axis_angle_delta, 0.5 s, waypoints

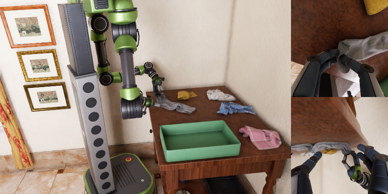R 318 -63 824, 69 46 -56, -55 83 0, 89, tips 0 -54 146, 12 52 147, -12 53 147. L 442 69 809, 6 -27 -96, 19 -94 28, 0, tips 0 8 142, 12 -8 144, -12 -9 145. Base. Camera -327 -1252 1542, 39 81 -43, 89 -46 -5

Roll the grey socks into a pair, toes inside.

right position: 0.0 0.0 0.0; gripper: 9.0; thumb: 0.0 0.0 0.0; index: 0.0 0.0 0.0; middle: 0.0 0.0 0.0
left position: -0.4 1.0 -0.9; rotation: 0.95 0.31 0.03 1.2; thumb: 0.0 -2.1 -1.3; index: 0.0 1.8 -0.9; middle: 0.0 1.8 -0.9
base: 0.0 0.0 0.0
